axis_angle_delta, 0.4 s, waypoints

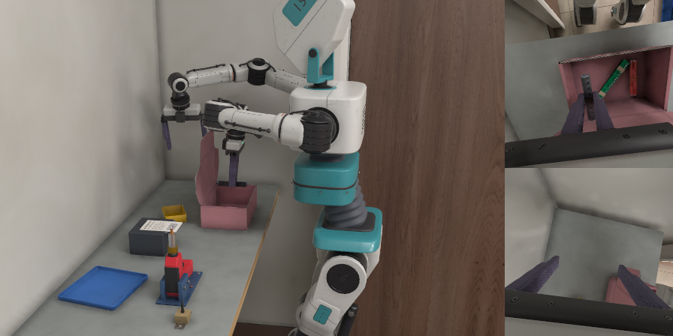R 593 -213 210, 0 -27 -96, -99 -14 4, 128. L 393 -135 106, 8 1 -100, -10 99 0, 19. Base. Camera -150 1700 757, 24 -92 -30, -97 -25 0

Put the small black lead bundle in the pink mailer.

right position: 0.0 0.0 0.0
left position: 0.0 0.1 -5.9; gripper: 1.3
base: 0.0 0.0 0.0
